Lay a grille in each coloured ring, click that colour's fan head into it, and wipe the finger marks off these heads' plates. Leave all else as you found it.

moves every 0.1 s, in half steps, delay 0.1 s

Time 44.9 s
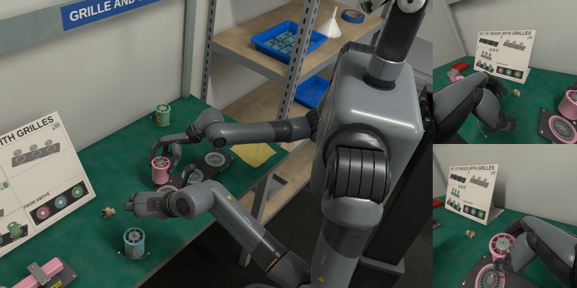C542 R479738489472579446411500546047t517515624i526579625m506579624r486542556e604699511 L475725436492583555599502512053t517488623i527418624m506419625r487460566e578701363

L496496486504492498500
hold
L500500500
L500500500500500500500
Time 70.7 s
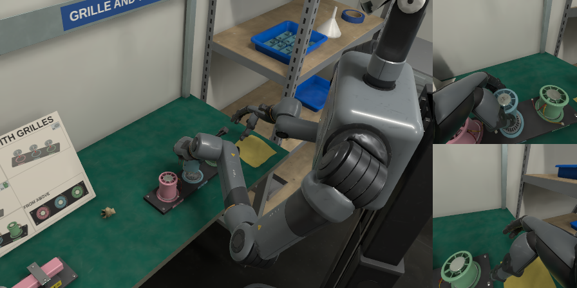C542 R544735542444582487478500598082t517498624i528596625m506596624r487540566e654687479 L505740503523592532581500442046t516483623i526421625m506419624r486457556e541695387

L502526500
L500516500
L504508501
L506506501502500498500
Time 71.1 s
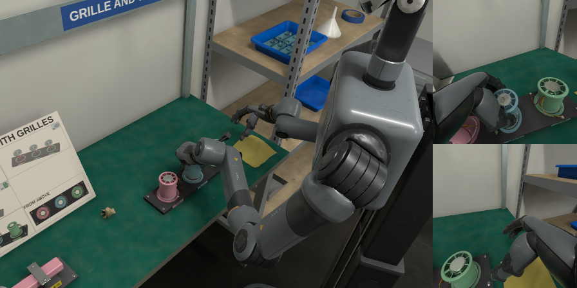C542 R544735542444582487478500598082t517498624i528596625m506596624r487540566e654687479 L506744503522592532581501442046t517483624i526421625m506419624r486457556e543695387

L502504502503500496500
L496504502505500495500
L496504501509500495500
L498502496509500493500
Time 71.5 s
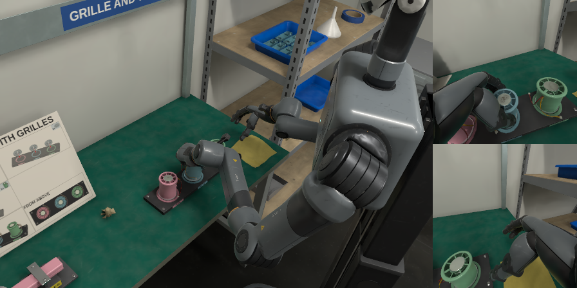C542 R544735542444582487478500598082t517498624i528596625m506596624r487540566e654687479 L506745504525590536581500442046t517483624i526421625m506419624r486457556e543696387

L497504494509500493500
L497508492511500493500
L497512494
L500518498
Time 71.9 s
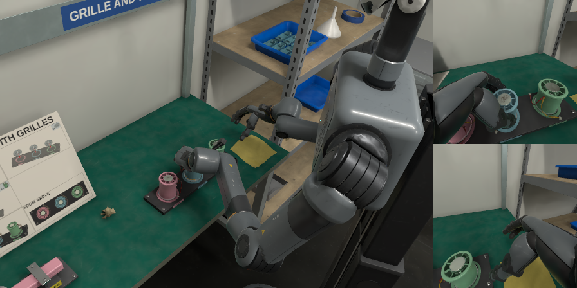C542 R544734542444582487478500598082t517498624i528596625m506596624r487540566e654687479 L505746502529586542581501442046t517483624i526421625m506419624r486457556e543696384

L502524500
L502530500
hold
L502528500
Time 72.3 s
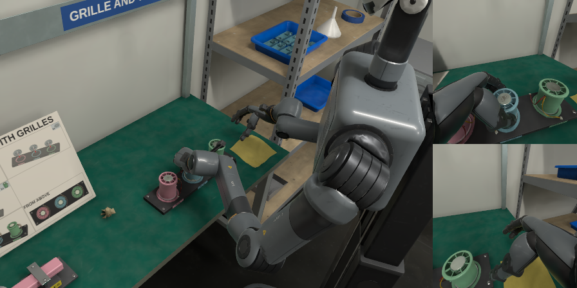C542 R544734541444582487478500597082t517498624i528596625m506596624r487540566e654686479 L505746502529586543581502441046t518483623i526421625m506420624r486457556e543696385

hold
hold
L504516499
L504506499e498498496
L502496502
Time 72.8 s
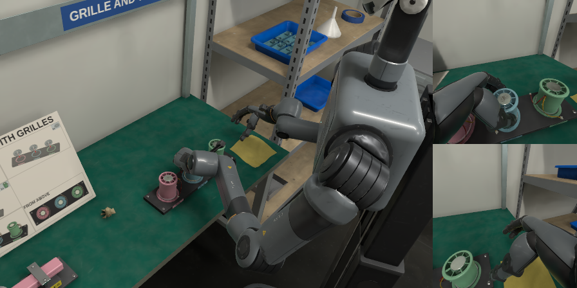C542 R544734542444582487478500598082t517498624i528596625m506596624r487540566e654687479 L505746502529586542581501441046t518483623i526421625m506420624r486457556e543696384

L504488501
L504488501
hold
hold
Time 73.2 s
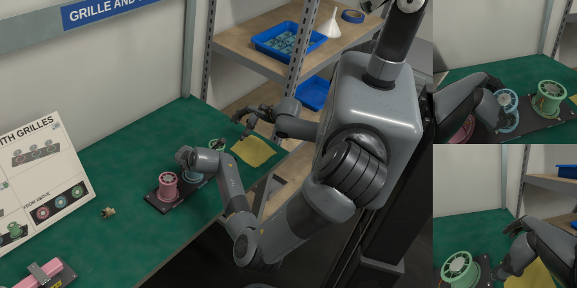C542 R544735542444582487478500598082t517498624i528596625m506596624r487540566e654686479 L506745503529586541581500442046t518484623i526422625m506420624r486457556e543695384

hold
hold
hold
L496502497
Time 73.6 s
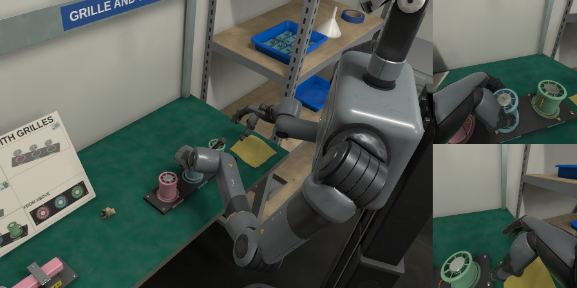C542 R544735542444582487478500598082t517498624i528596625m506596624r487540566e654686479 L506745503529586541581500442046t518484623i526422625m506420624r486457556e543695384

L493504495
L494508497
L498508500
hold
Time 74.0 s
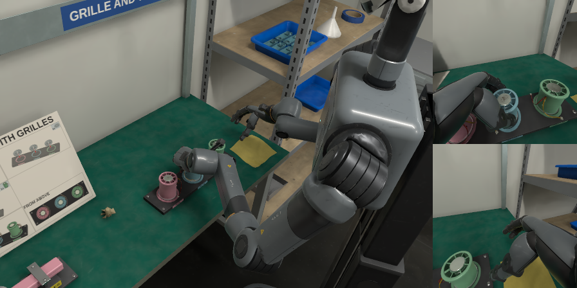C542 R544735542444582487478500598082t517498624i528596625m506596624r487540566e654686479 L505746502530586541581500442046t518484623i526422625m506420624r486457556e542695384

hold
hold
R506504499501500494500t500502500m500499500e506498511 L500502498t502481497i499510499m500509499
R512508500504498485500t500508501i500497500m500496500r500500499e509496523 Lt499500500i500501500m500501500
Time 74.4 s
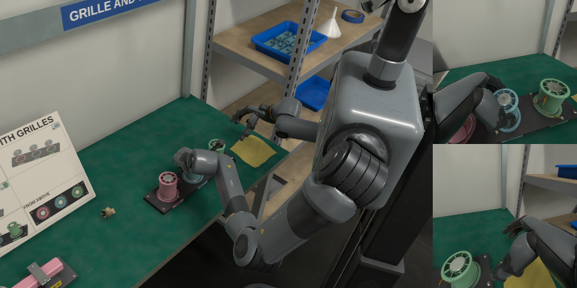C542 R544735542446583488478500598081t517498624i528596625m506596624r487540566e654686480 L505746502529586541581500442047t518484623i526421625m506419624r486457556e542695384

R516512502507496477500t500502500i500499500m500498500r500500501e505498526 Lt500501500i500499500m500499500
R518516502509494473500t500508500i500496500m500495500r500500499e501500524 Lt500501500i500499500m500498500
R520518501508494469500t500497499i500499500m500501500r500500501e499502524 Lt500501500i500498500m500498500
R522520501508496469500i500500499e495504525 Lt500502500i500498500m500498500
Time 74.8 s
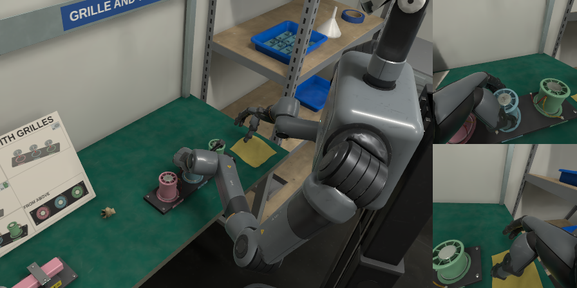C542 R549739542464593491474499597071t517505624i528592625m506592624r487540566e655686485 L505746502529586541581500442052t518486624i527419625m506417624r486457556e542695384

R522520501508496469500i500501500m500502500 Lt499510500i501491500m500492500r500501504
R520520501508494469500i500501500 Lt499514500i501487500m500487500r500503506
R520518501508494469500 Lt499514500i501486500m500486500r500503507
R520518499508496471500 Li501493500m500492500r500501506
